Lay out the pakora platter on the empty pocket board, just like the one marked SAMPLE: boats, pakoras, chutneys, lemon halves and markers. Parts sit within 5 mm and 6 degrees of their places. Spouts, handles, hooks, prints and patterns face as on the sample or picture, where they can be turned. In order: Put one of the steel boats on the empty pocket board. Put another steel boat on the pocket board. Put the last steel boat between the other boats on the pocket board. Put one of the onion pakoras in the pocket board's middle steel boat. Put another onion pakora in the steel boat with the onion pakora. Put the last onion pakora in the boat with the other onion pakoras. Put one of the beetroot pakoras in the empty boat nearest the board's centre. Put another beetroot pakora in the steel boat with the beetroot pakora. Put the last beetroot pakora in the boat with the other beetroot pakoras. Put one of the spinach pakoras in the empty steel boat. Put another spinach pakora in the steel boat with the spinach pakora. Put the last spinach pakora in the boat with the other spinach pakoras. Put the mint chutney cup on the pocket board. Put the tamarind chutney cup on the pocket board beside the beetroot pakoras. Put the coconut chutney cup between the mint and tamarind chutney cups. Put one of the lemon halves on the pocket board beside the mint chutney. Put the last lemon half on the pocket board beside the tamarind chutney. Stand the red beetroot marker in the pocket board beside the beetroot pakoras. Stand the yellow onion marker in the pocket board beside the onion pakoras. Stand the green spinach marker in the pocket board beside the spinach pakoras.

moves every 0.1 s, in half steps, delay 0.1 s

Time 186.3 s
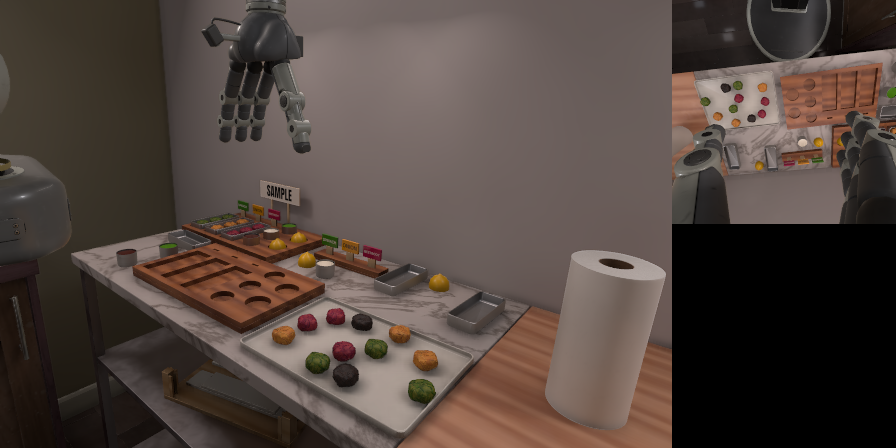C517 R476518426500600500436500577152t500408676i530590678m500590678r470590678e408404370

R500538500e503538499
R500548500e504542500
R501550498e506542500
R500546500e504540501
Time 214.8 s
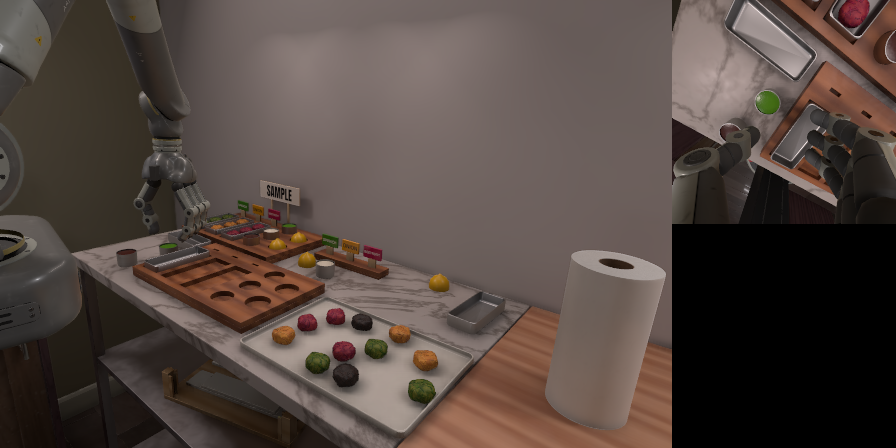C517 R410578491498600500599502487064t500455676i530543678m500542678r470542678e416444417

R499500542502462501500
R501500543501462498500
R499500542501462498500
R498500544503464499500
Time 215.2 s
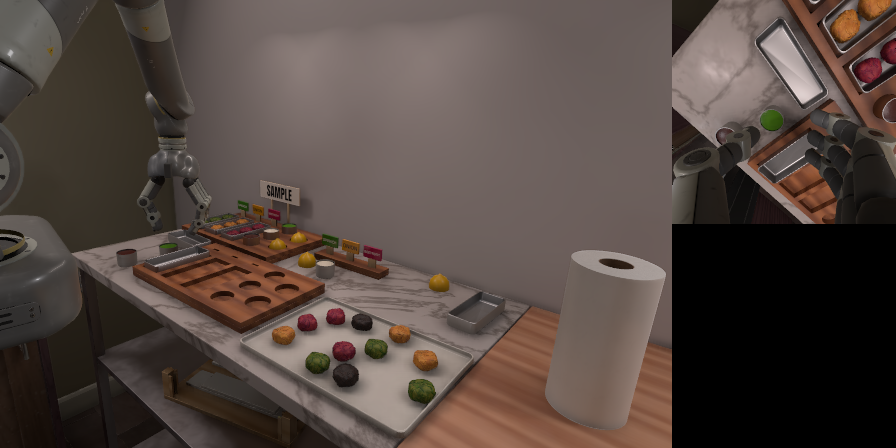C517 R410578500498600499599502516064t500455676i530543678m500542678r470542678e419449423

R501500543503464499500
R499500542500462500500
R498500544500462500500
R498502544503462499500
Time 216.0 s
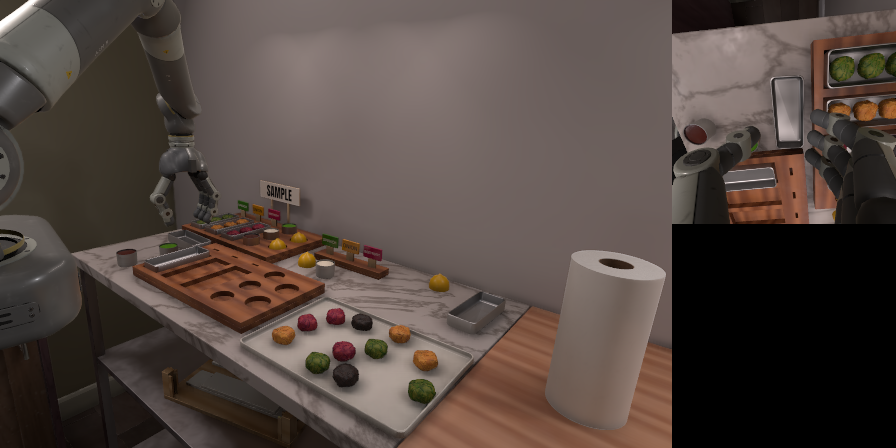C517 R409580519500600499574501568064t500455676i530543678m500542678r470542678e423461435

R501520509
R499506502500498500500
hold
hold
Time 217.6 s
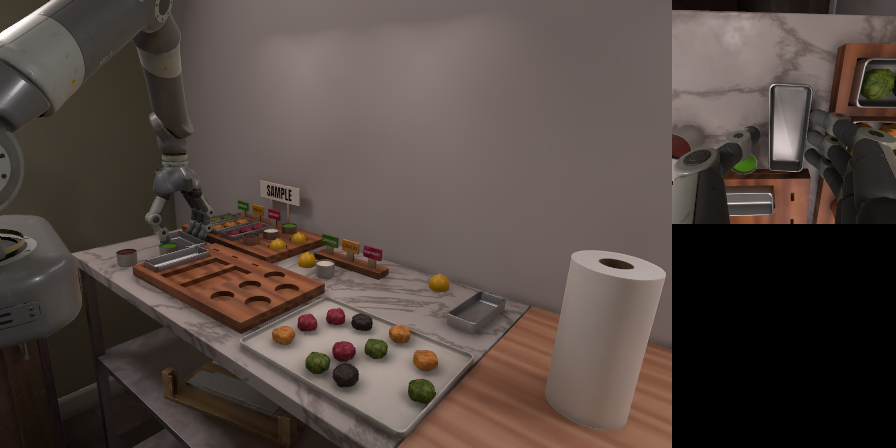C517 R405591517500600500568499573064t500455676i530543678m500542678r470542678e422465438

R505514504
R505512504
R502506501t500504500i500496500m500496500r500496500
Rt500512500i500488500m500488500r500488500
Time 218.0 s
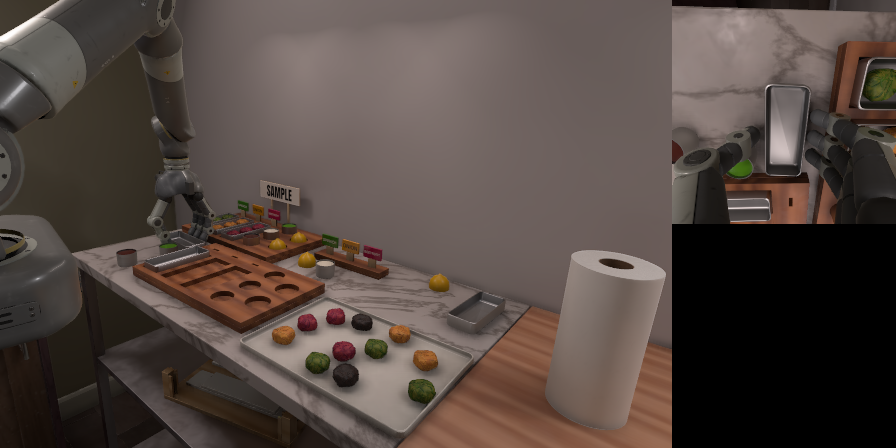C517 R406593518500600500568500573064t500455676i530543678m500542678r470542678e422466439

R500502500t500512500i500488500
Rt500503500i500498500m500499500r500499500
Rt500512497i500496499m500497499r500497499
Rt500522493i500491497m500491498r500492498
Rt500527491i500487496m500486497r500487497
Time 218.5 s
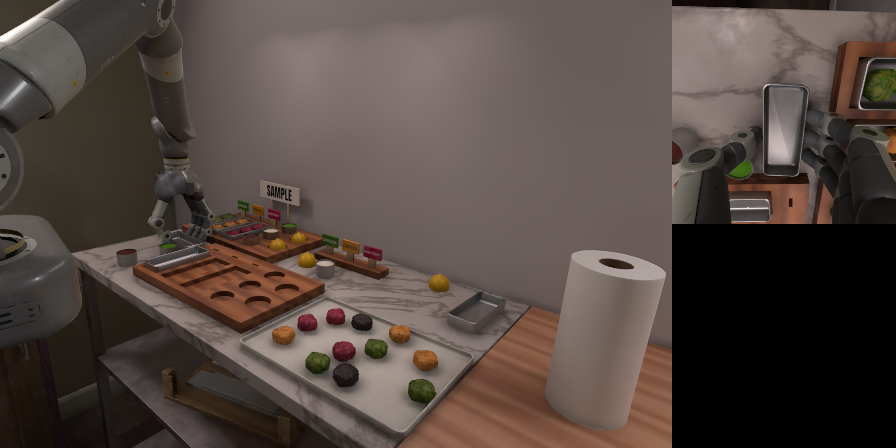C517 R406593518500600500568499573052t500461676i530536679m500536678r470536678e422467439

hold
Rt500527492i500484497m500484497r500484497
R501496498t500526492
R501476498
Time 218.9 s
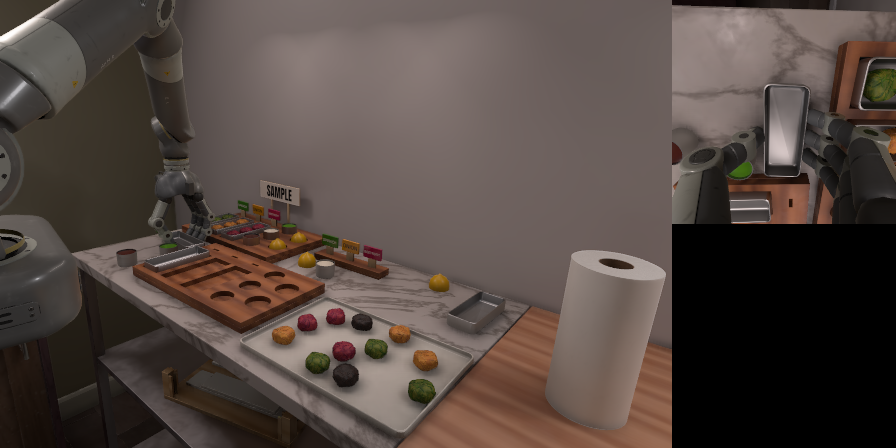C517 R406593518501600500568499573050t500463675i530536678m500536678r470536678e422466439

R501454496500504500500
R510436485500512500500
R518430468500522500500
R527450457500530500500
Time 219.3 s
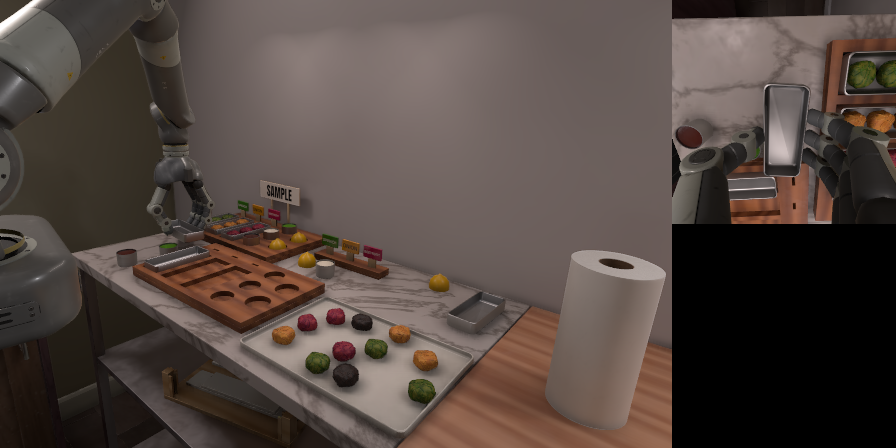C517 R407583516501600501573499568049t500463675i530536678m500536678r470536678e422461435

R532476450500534500500
R532494450499534502500
R532498448499536502500
R532500448498536499500
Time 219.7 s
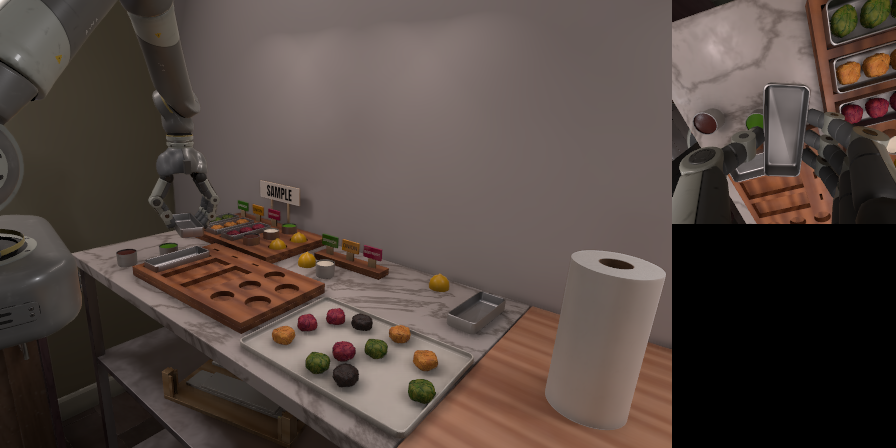C517 R415578503500600501590499544049t500463675i530536678m500536678r470536678e422450423

R532500448498536499500e506478468
R532500450500536500500
R534500449500536500500
R532500448498534499500
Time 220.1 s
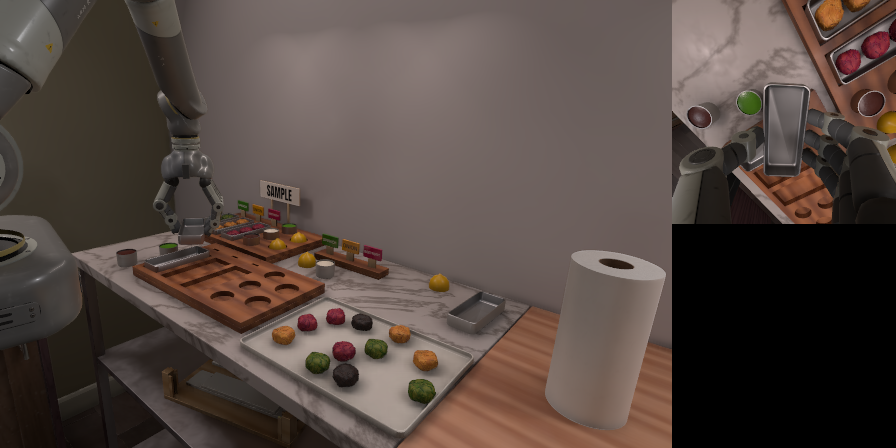C517 R421578493501600501598499521049t500463675i530536678m500536678r470536678e423446417

R530500449498534499500
R532498450498536499500
R532498450500536500500
R532500448500534500500
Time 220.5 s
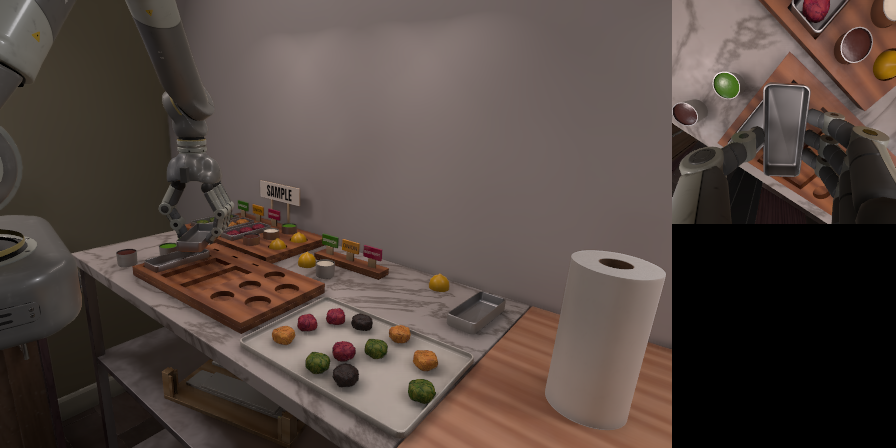C517 R429578481501600500600499490049t500463675i530536678m500536678r470536678e421440409

R532500448500534500500
R532500448497536501500
R532500450498536499500
R532500450500536500500
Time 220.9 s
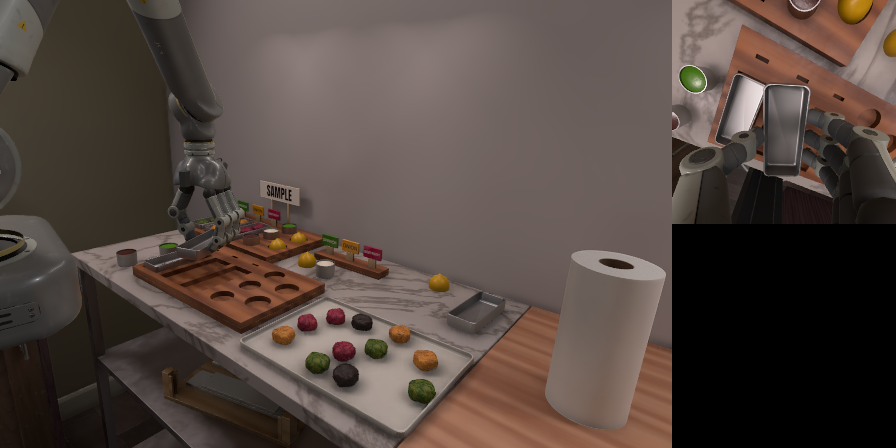C517 R435578471501600500594499467049t500463675i530536678m500536678r470536678e421438404

R530502449500534500500
R532510450498534499500
R528520453498532499500
R521530467500522500500
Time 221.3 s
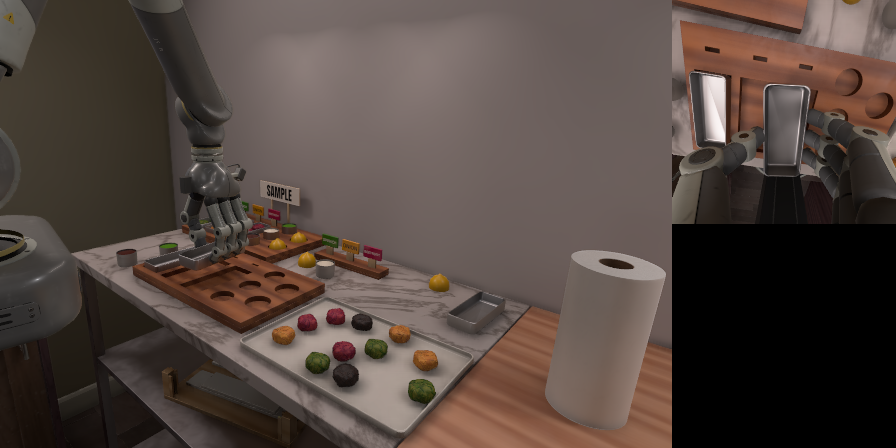C517 R443580458501600499580499441049t500463675i530536678m500536678r470536678e420435399

R511534483500512500500
R503522493
R501506498
hold
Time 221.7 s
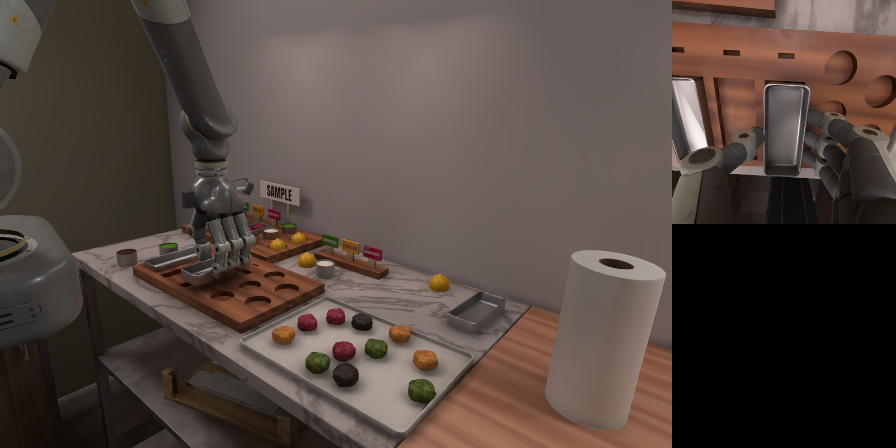C517 R444585456500600499577499436049t500463675i530536678m500536678r470536678e422436401

hold
hold
R497504501495500496500
R496508500489500494500
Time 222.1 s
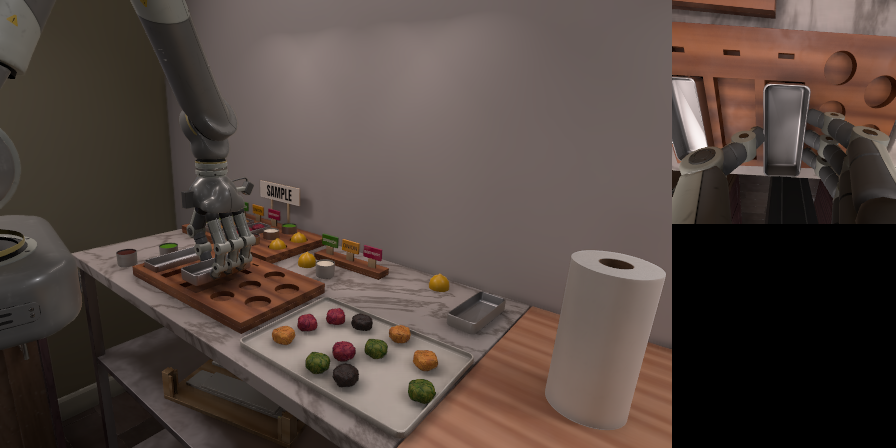C517 R444585456502600498577497436049t500463675i530536678m500536678r470536678e422437402

R496510500488500493500
R499508502491500495500
R500506506495500496500
R498504510500500500500
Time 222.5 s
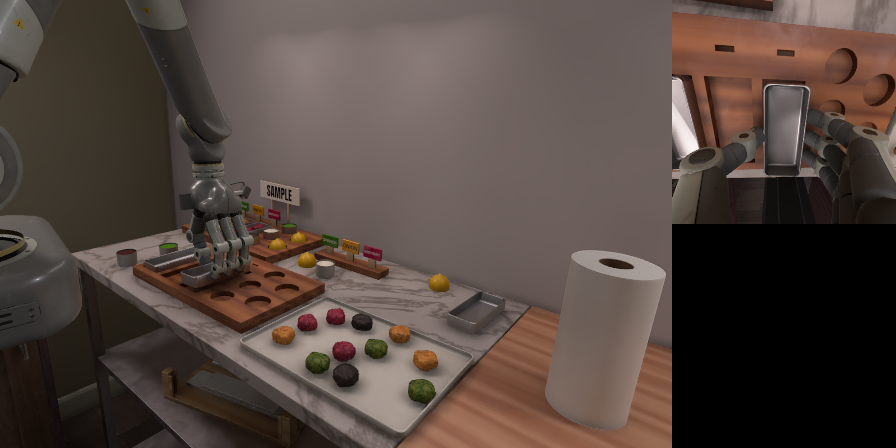C517 R444587456505600492577491437049t500463675i530536678m500536678r470536678e420438406

R500506504507500505500
R503508497512500507500
R503508493511500506500
R502506494509500504500
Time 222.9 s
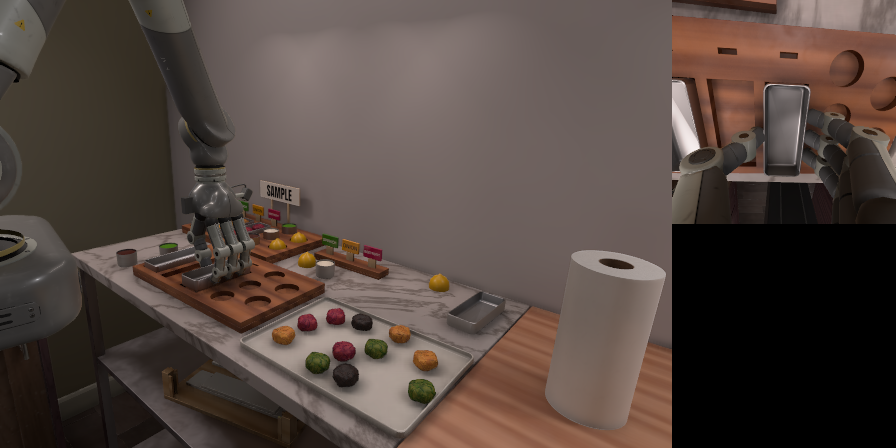C517 R444589457502600497577496436049t500463675i530536678m500536678r470536678e422439406

R500504496
hold
R500500500
hold
Rt500520495i500488497m500488497r500488497
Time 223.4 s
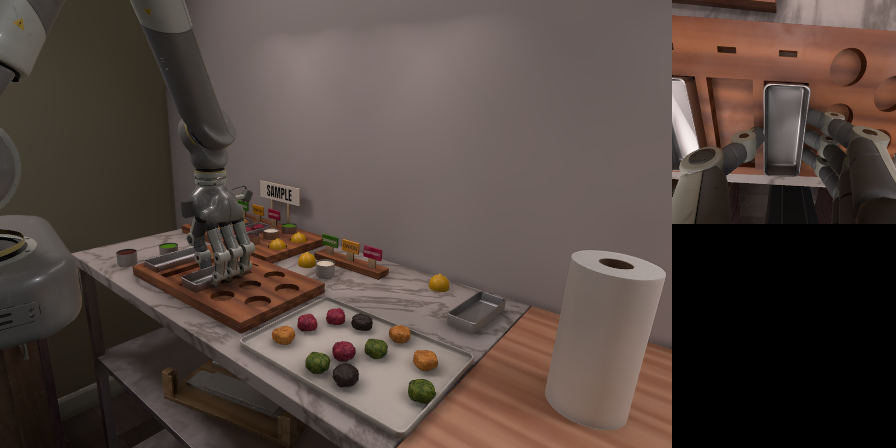C517 R444589456501600500577499436049t500463675i530536678m500536678r470536678e424438404

Rt500507499i500496499m500496499r500496499
R500498500t500499500i500501500m500501500r500501500
R500498500499500502500t500498500i500502500m500502500r500502500
Ri500502500m500502500r500502500
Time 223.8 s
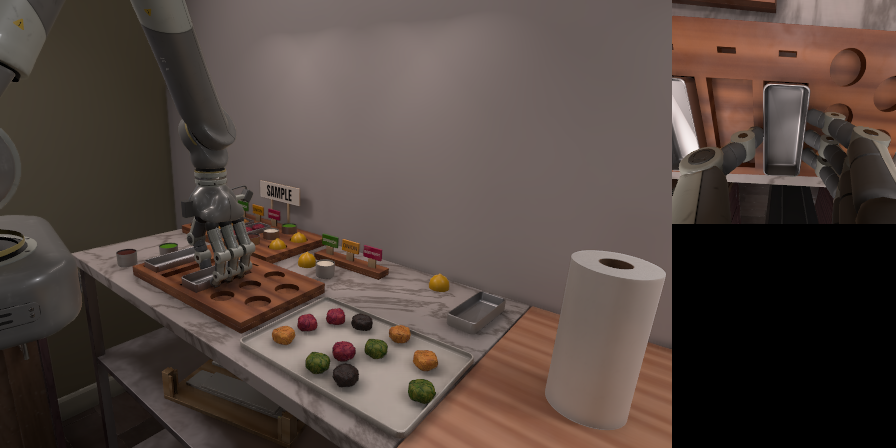C517 R444589456501600500577499436053t500461676i530537678m500537678r470537678e424438404

hold
R500494500
R500474500
R507456498500498500500t500496500i500504500m500504500r500504500
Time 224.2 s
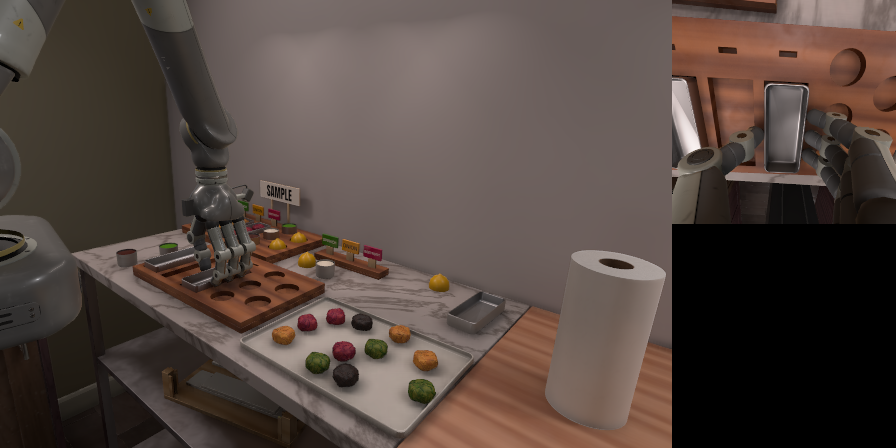C517 R444588456500600500577499436055t500460676i530539678m500538678r470538678e424438404

R540452491500486500500t500487500i500512500m500512500r500512500
R577460484500476500500t500479500i500520500m500520500r500520500e524492464
R597478481500470500500t500474500i500525500m500525500r500525500e542502473
R604492479500466500500t500473500i500525499m500527499r500525499
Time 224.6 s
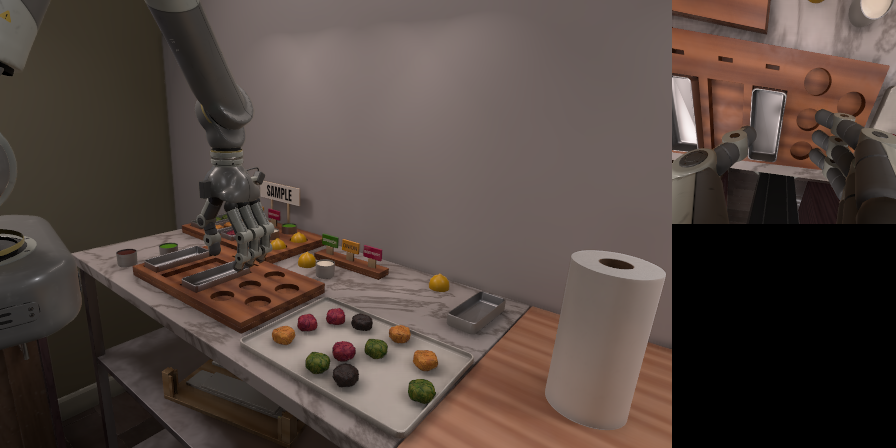C517 R458578454501600500586499449091t500443676i530557679m500557679r470557679e427435395

R604500479500464500500t500470500i500525500m500527500r500522500
R606500480500466500500t500480500i500522499m500517500r500518500
R606500478500466500500t500488500m500511499
R604500479500466500500t500493500m500505500r500509500
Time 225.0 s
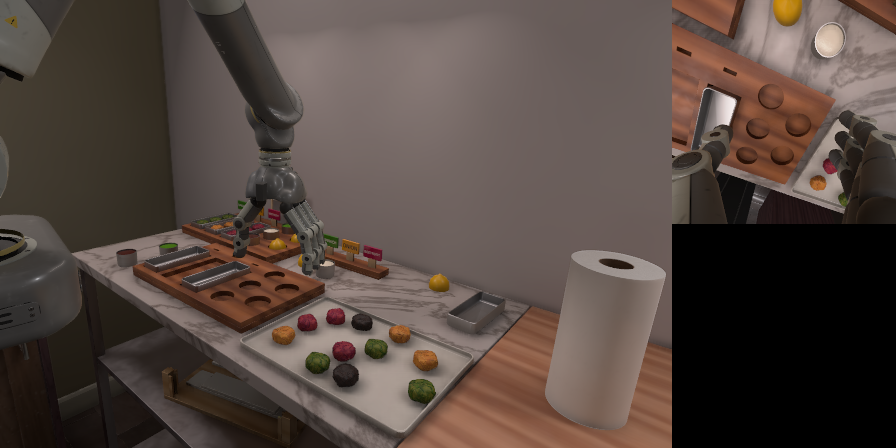C517 R478578450500600500596500471143t500417676i530584678m500583679r470581678e436438393

R604500479500466500500t500494499m500504500
R606500478501466498500m500502500
R606500478501464498500t500498500
R604498479499464497500
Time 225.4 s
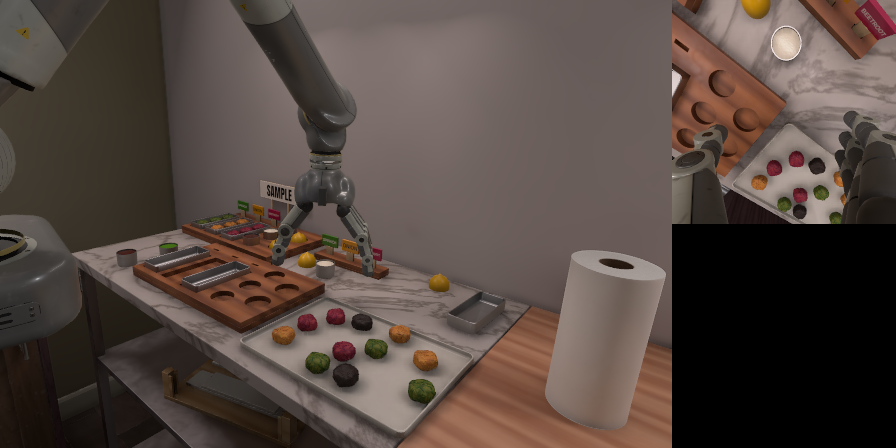C517 R502578445500600500600500497152t500411676i530587678m500587678r470587678e448444391

R603500481499466497500
R604500479500466500500t500501500
R605500477500466500500
R604500479501466498500
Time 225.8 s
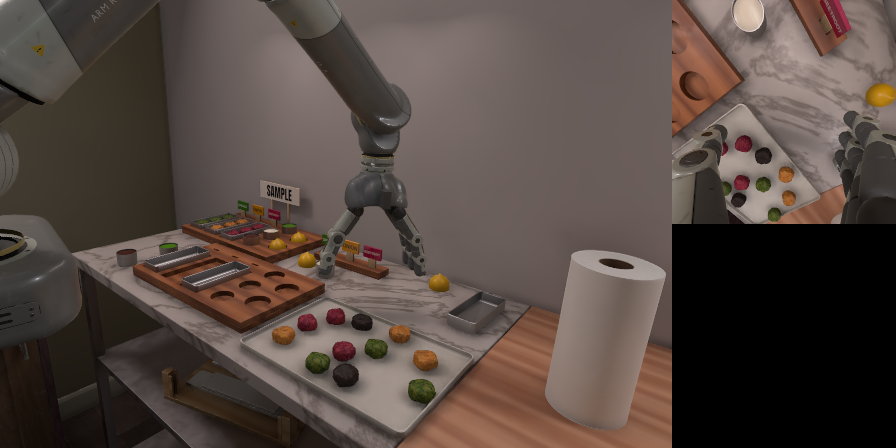C517 R528578439499600500596501528152t500411676i530587678m500587678r470587678e463456387

R603500481501466498500
R604500479501466498500e554562486
R606500478501466498500
R604502479501466498500
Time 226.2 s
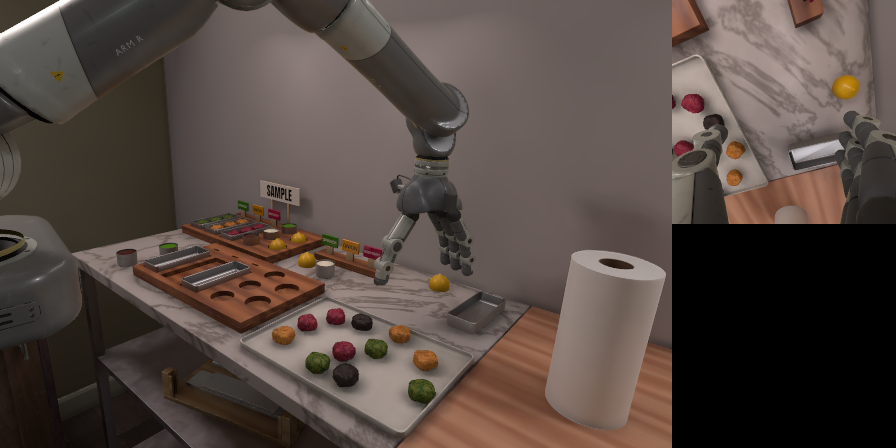C517 R548578436499600500587501549152t500411676i530587678m500587678r470587678e473466386

R594506482501468498500
R587510484501472498500
R569516487501478498500
R545526493501486498500
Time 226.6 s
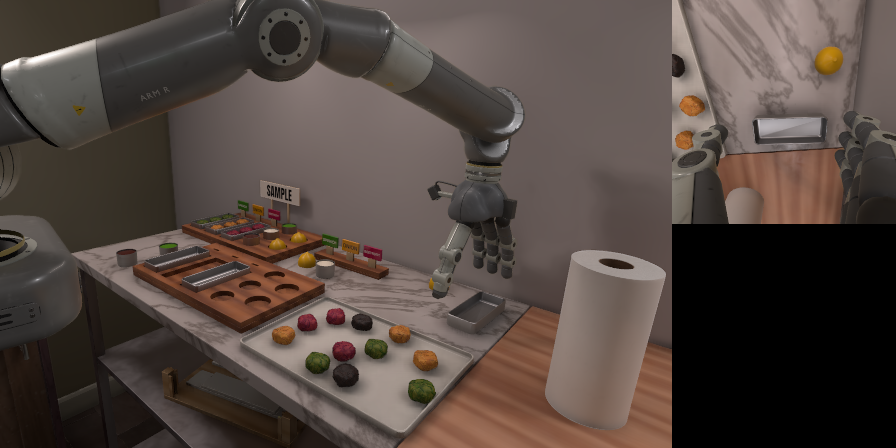C517 R568580432499600500574501568152t500411676i530587678m500587678r470587678e483484387

R525522496499492497500
hold
hold
hold
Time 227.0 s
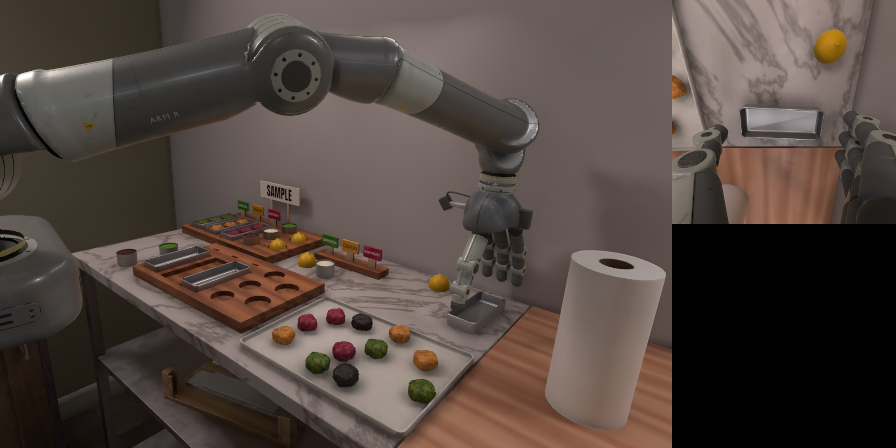C517 R573584431499600500570501572152t500411676i530587678m500587678r470587678e486494389

hold
R497518497
R495538496
R496546499
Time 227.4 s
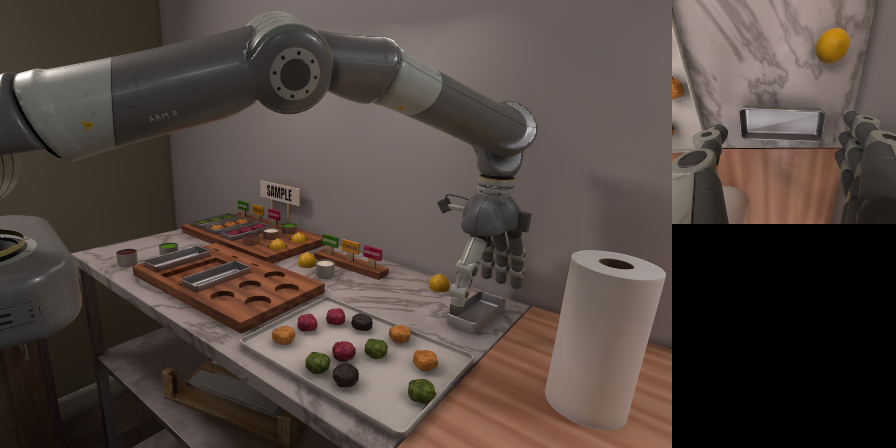C517 R572586430500600500570500571152t500411676i530587678m500587678r470587678e486493388

R498538499
R498522499501500498500
R501508498t500504500i500495500m500496500r500497500
Rt500512500i500487500m500488500r500489500
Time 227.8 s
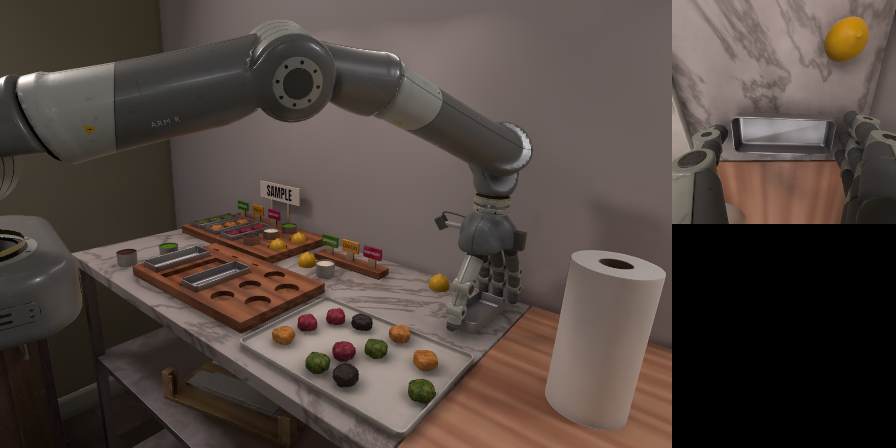C517 R572593430500600500570500571152t500411676i530587678m500587678r470587678e487496388

R500500500i500488500r500489500
Rt500509500i500495500m500490500r500490500
R500500500t500502501i500498501m500499500r500501500
Rt500512504i500492502m500494502r500497501
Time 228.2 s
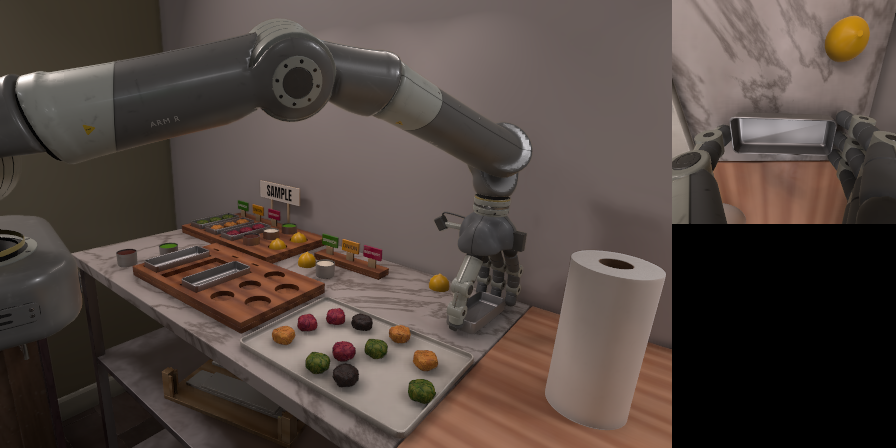C517 R572593430500600500570500571135t500419676i530577678m500577678r470577678e487495388

Rt500524506i500486503m500489503r500491503
Rt500528505i500485503m500486503r500487503
Rt500530503i500482502m500483502r500485502
R500498500t500529502
R499476502
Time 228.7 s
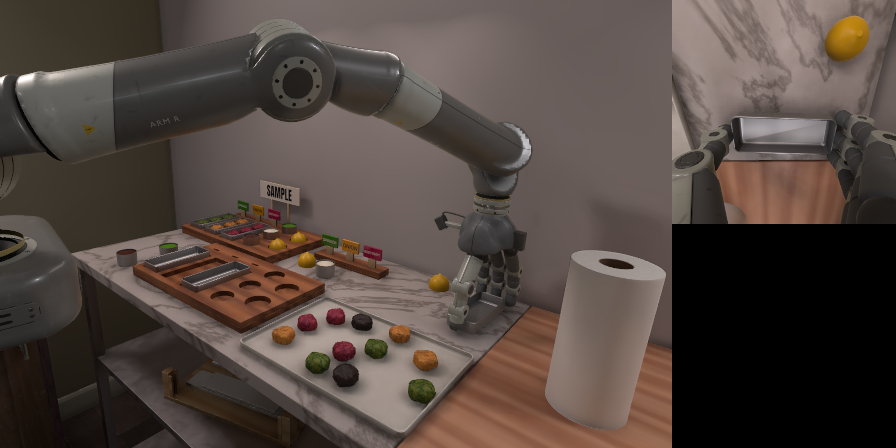C517 R572593430500600500570500571132t500421678i530576679m500577679r470576679e487496388

R493450502
R467432509
R436432517
R412452523500498500500
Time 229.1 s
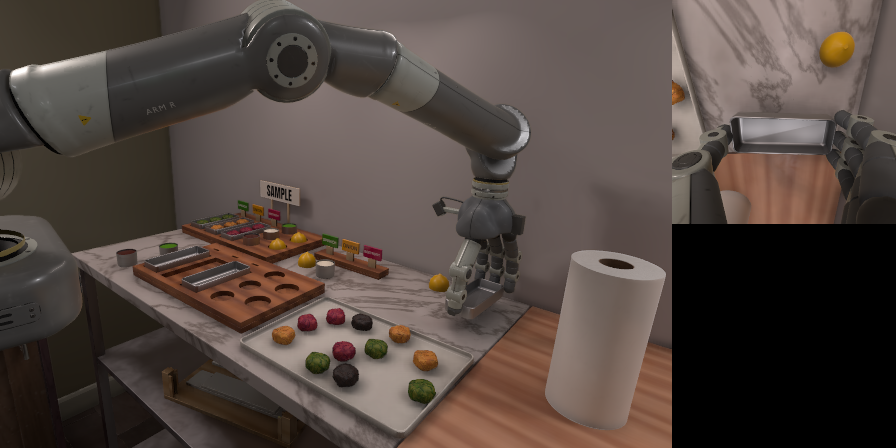C517 R569584431501600500570499571132t500420677i530575679m500576679r470575679e484487387

R398476526e457414484
R393494530499498502500
R391498530
R391500530499498502500
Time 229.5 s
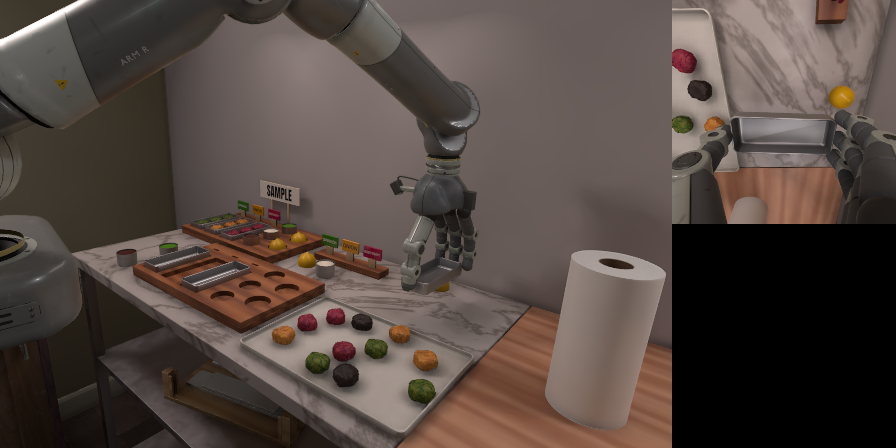C517 R545578437501600500569499572132t500420677i530575679m500576679r470575679e471463384

R393500530
R391500530501498503500
R391498528
R393498528499498502500
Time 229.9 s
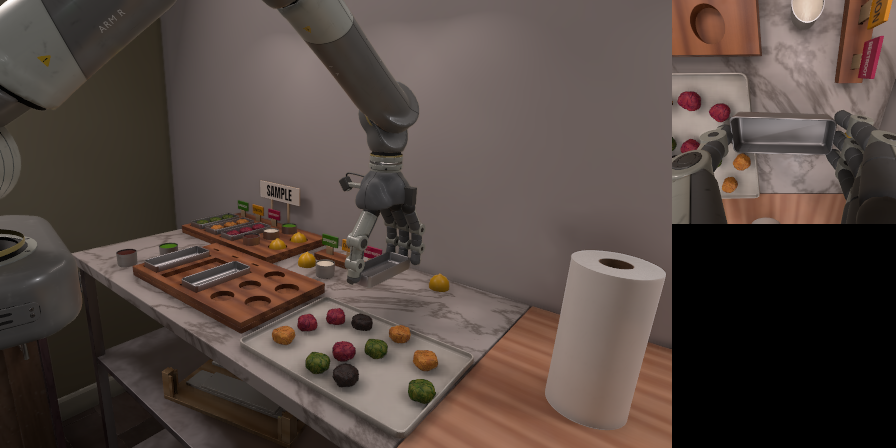C517 R524578443501600501568499573132t500420677i530575679m500576679r470575679e463455385

R393500528
R393500530499498502500e461472507
R393498528
R394500527499498502500
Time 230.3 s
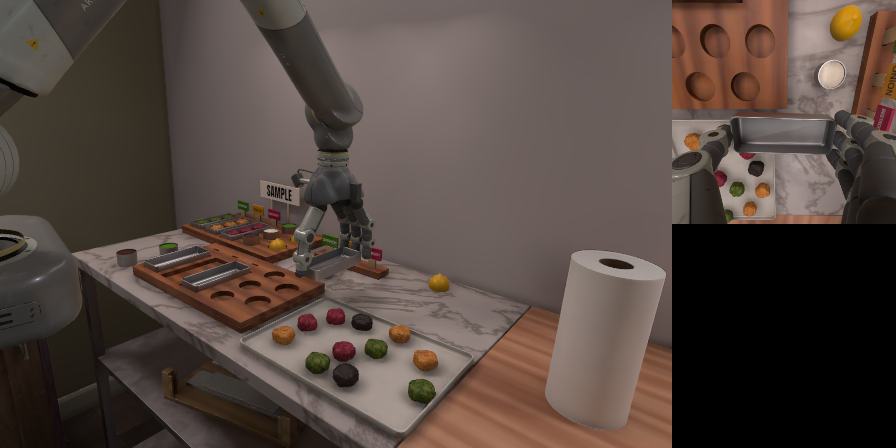C517 R500578450501600500567499574132t500420677i530575679m500576679r470575679e453447387

R393500530
R391500530499498502500
R391498528
R393498528500498500500
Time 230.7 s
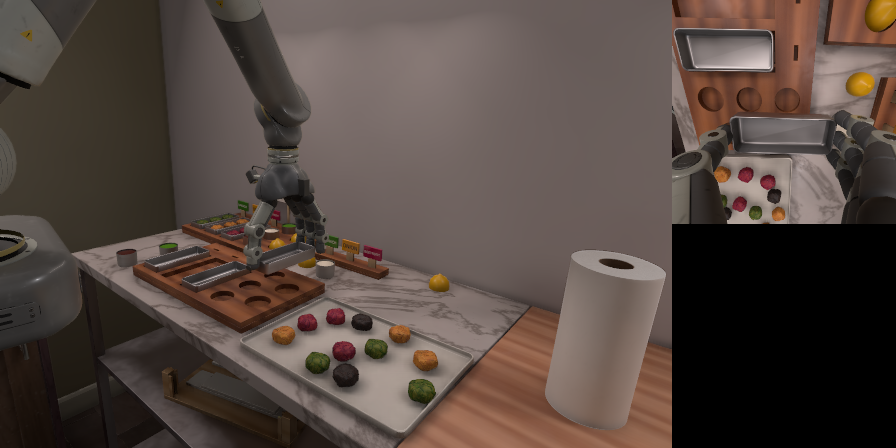C517 R473578457500600500566500575132t500420677i530575679m500576679r470575679e441440391

R393500528500496500500
R393500528
R393502528
R395510529501498503500
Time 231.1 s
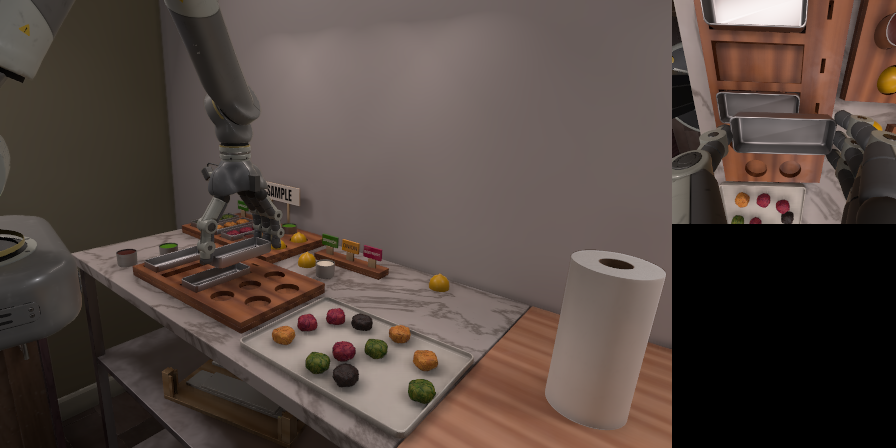C517 R452578462501600500565499576132t500420677i530575679m500576679r470575679e434438395

R403520526
R434530518
R465536508
R488524504
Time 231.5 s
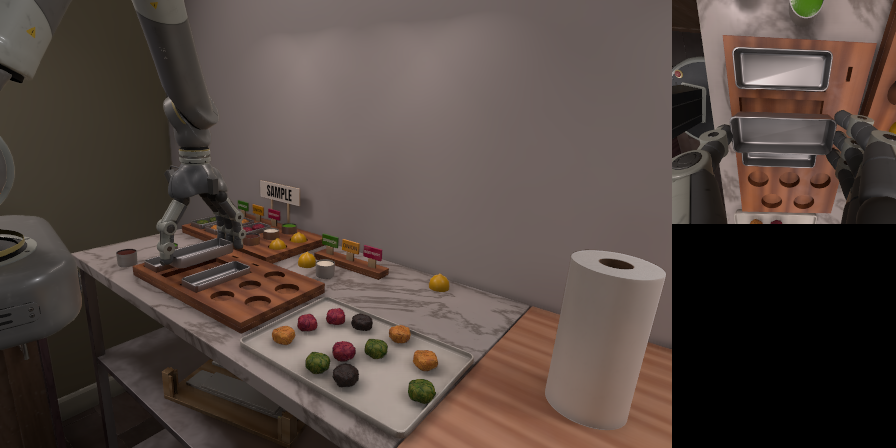C517 R432582468500600500564500576132t500420677i530575679m500576679r470575679e429439401

hold
hold
R501498498
hold
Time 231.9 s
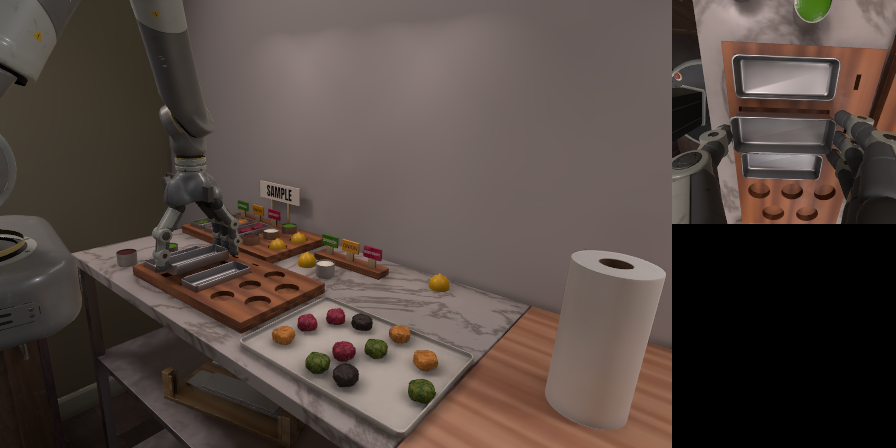C517 R430585468500600500564500576132t500420677i530575679m500576679r470575679e429440404

hold
hold
R500496500507498498500
R499492497511496498500
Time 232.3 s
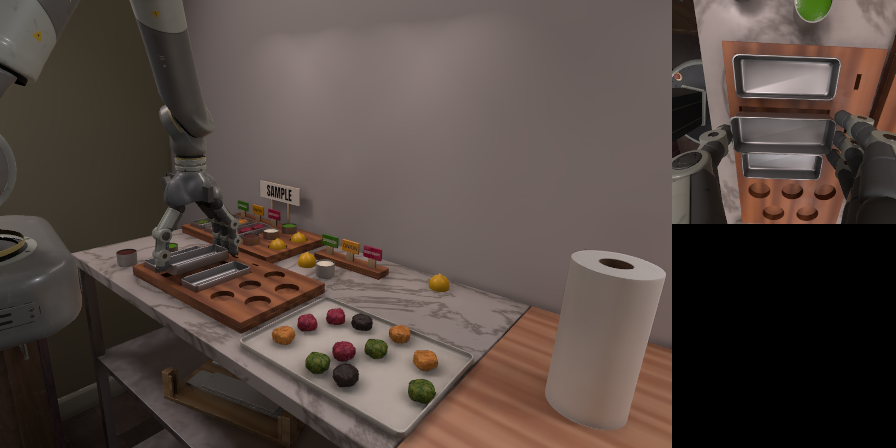C517 R430585468500600501564499577132t500420677i530575679m500576679r470575679e429440403

R496490494511496498500
R497494497512496496500m500483502r500488501
R500508500505498491500
R501518503498500489500
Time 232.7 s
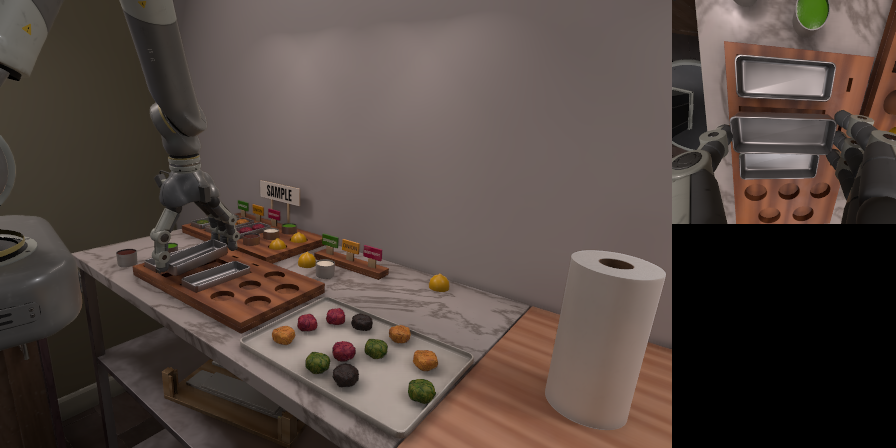C517 R430584467503599510562490578132t500420677i530575679m500576679r470575679e426437399

R500518504496500488500
R497512501497500490500
R493506497
R491508496
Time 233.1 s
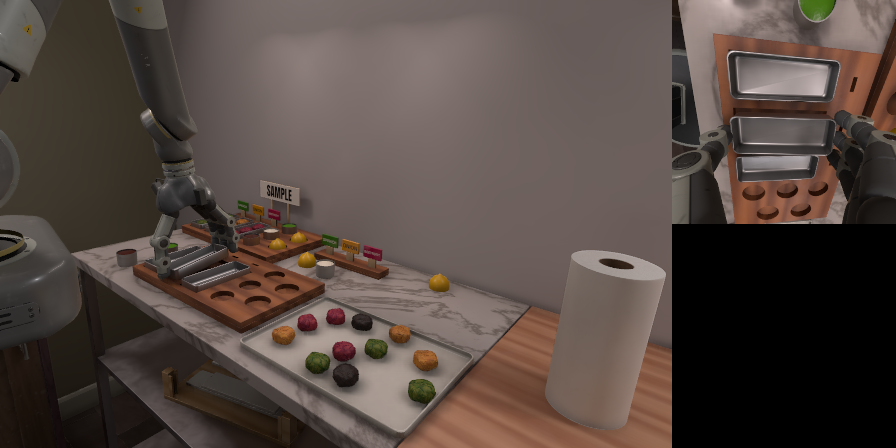C517 R430586468510599507561488578132t500421677i530575679m500576678r470575678e422438404

R495510496502500505500
R501510496506500513500
R506510496508500514500
R506508496505500508500
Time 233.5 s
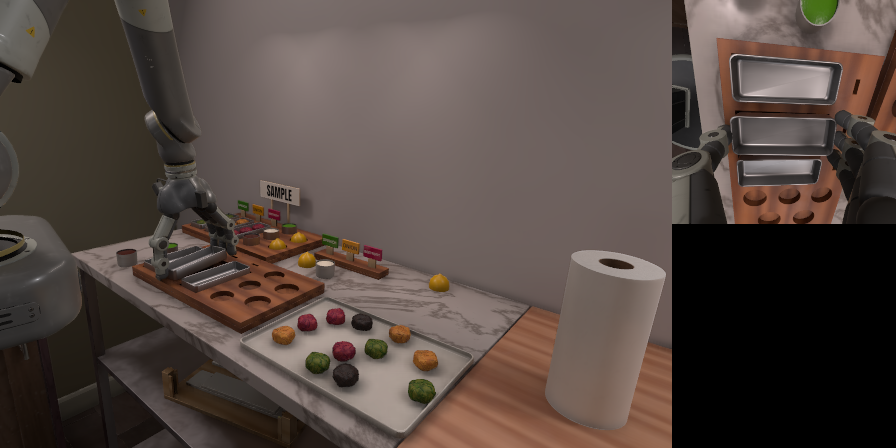C517 R429587468504600508562491578132t500421677i530576678m500576678r470575678e425439404

R503502499503500503500
hold
hold
hold
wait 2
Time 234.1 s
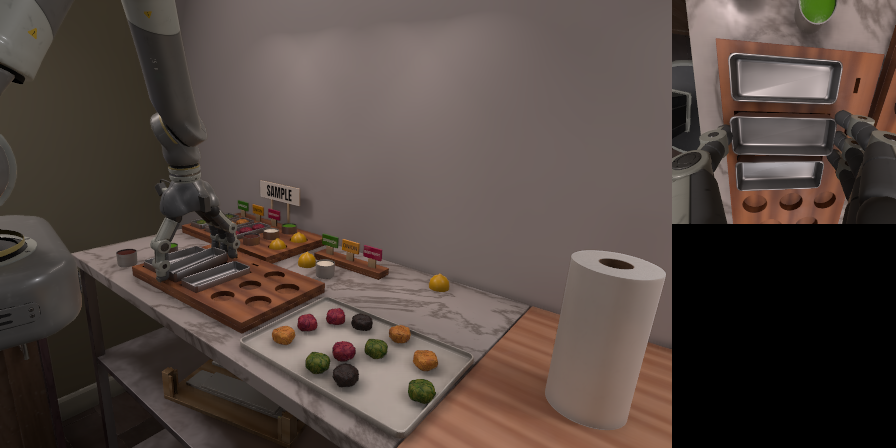C517 R430588468502599510562491578132t500421677i530576678m500576678r470575678e428439403

R500488500
R500478500
R501474498
R501478498e503492482
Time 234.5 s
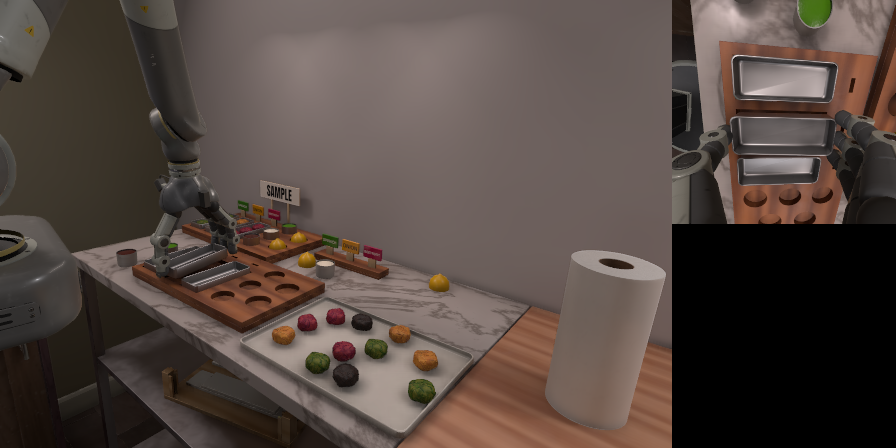C517 R430585468502599510562491578132t500421677i530576678m500576678r470575678e427438401

R500488500e504496489
hold
R500498500
R500498500
